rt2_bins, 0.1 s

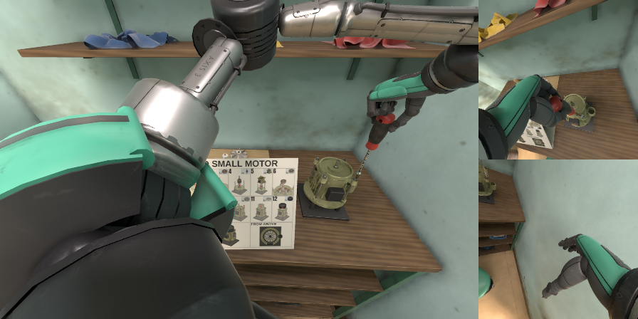R 259 -376 481, 0 0 -100, 99 14 0, 96, tips 15 -12 123, 21 106 124, 4 106 125, -13 107 122, -28 104 102. L 540 195 395, 26 -1 -97, -15 -99 -3, 14, tips 14 -26 124, 15 -66 125, 7 -45 63, -10 -43 56, -22 -42 51. Base. Head 57 39. Camera 50 72 586, 42 65 -63, 84 -55 -1

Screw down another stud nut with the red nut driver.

0 128 128 128 128 128 128 0 128 128 128 128 128 128 128 128 128 128 128 128 128 128 128 128 128 126 132 127 105 255 128 128 128 128 128 128 128 128 128 128 128 128 128 128 128 128 128 128 128 128
